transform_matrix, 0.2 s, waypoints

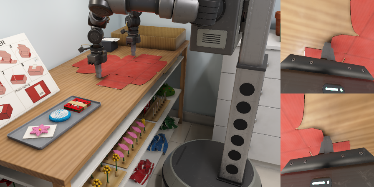R 599 -201 780, 0 -1 -100, 1 -100 1, 0. L 594 200 780, 0 1 -100, 1 -100 -1, 0. Base. Camera -152 1227 1283, 40 -81 -44, -90 -44 -1
right matrix: 1.000 0.009 0.004 0.599 0.010 -1.000 -0.011 -0.201 0.004 0.011 -1.000 0.780; gripper: 0.000
left matrix: 1.000 0.013 0.001 0.594 0.013 -1.000 0.014 0.200 0.001 -0.014 -1.000 0.780; gripper: 0.000
base: 0.000 0.000 0.000

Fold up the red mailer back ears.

right matrix: 1.000 0.013 0.004 0.598 0.013 -1.000 0.000 -0.194 0.004 0.000 -1.000 0.794
left matrix: 1.000 0.011 0.001 0.594 0.011 -1.000 0.002 0.193 0.001 -0.002 -1.000 0.794
base: 0.000 0.000 0.001
